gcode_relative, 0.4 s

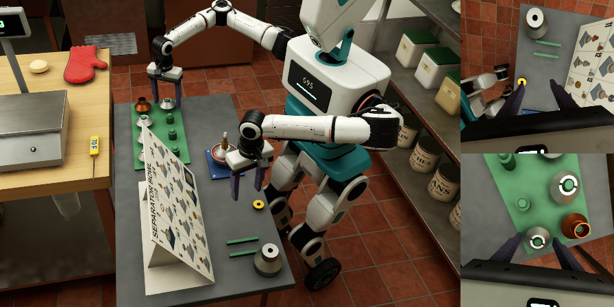R 446 -467 918, 0 0 -100, 66 -75 0, 84. L 482 161 1021, 0 0 -100, 100 -5 0, 68. Base. Camera 967 785 1953, -40 -59 -70, -85 53 4

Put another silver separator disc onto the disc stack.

T1 G91 G1 X0.2 Y-0.1 Z-1.8 A0.0 B0.0 C0.0 S44.2
